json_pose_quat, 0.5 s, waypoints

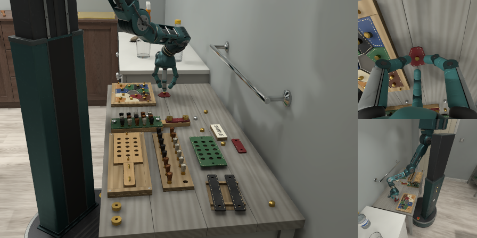R 115 414 43, 0 0 -100, 100 -7 0, 32, tips 0 -24 152, 22 13 152, -21 12 152. Base. Camera 821 -853 576, -40 81 -43, 89 46 5
{"arm": {"position": [0.115, 0.414, 0.043], "rotation": [0.001, 0.730, 0.683, 0.000], "gripper": 0.032, "thumb": [0.000, -0.024, 0.152], "index": [0.022, 0.013, 0.152], "middle": [-0.021, 0.012, 0.152]}, "base": [0.000, 0.000, 0.000]}

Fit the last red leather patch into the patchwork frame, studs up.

{"arm": {"position": [0.114, 0.414, 0.021], "gripper": 0.017, "thumb": [0.000, -0.015, 0.152], "index": [0.014, 0.008, 0.153], "middle": [-0.014, 0.008, 0.152]}, "base": [0.000, 0.000, -0.001]}
